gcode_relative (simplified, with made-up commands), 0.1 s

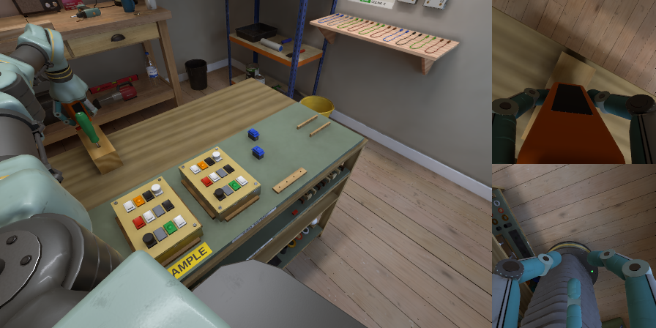R 444 -333 148, 0 0 -100, -89 -46 0, 38, tips 0 -27 146, 23 14 146, -23 13 147. L 304 850 142, 4 21 -98, 71 68 18, 36, tips 0 24 143, 26 -25 146, -14 11 137. Base. Head 36 46. Camera 89 49 582, 56 41 -72, 58 -81 0

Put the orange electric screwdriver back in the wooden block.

T1 G91 G1 X0.0 Y0.0 Z0.0 A0.0 B0.0 C0.0 S37.6
T2 G91 G1 X0.0 Y0.0 Z0.0 A0.0 B0.0 C0.0 S34.6
T2 M100 (thumb) 1.0 1.8 0.2
T2 M100 (index) 6.0 -3.0 1.0
T2 M100 (middle) -1.9 1.5 -0.2
